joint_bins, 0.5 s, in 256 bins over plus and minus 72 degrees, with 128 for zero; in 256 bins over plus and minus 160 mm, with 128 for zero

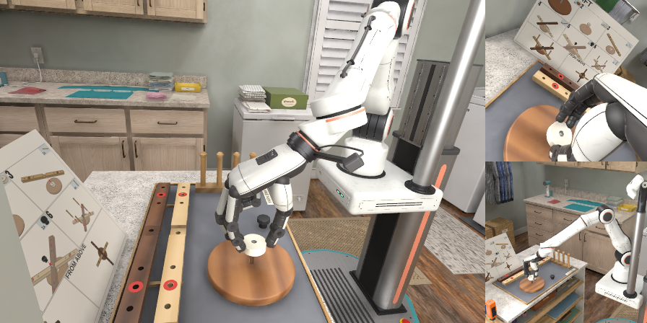R joints -49 22 100 -61 47 74, 560 430 93, 5 3 -100, 100 -4 5, 39, tips 21 25 177, 34 85 178, 9 86 178, -14 61 79, -31 60 72. Torso joints 483. Camera 671 879 448, -17 -91 -39, -98 16 6

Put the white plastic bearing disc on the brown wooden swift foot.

128 129 128 127 127 129 45 128 134 126 127 124 127 128 125 126 128 128 128 128 128 128 128
